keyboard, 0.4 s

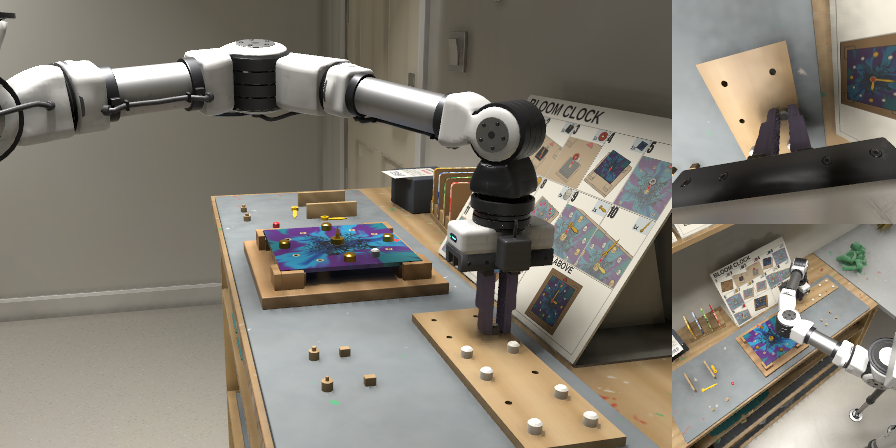R 186 326 742, 0 100 0, 98 0 22, 12. Base. Camera 1182, 0 27 96, 100 0 0

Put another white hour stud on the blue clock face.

> r6 x12
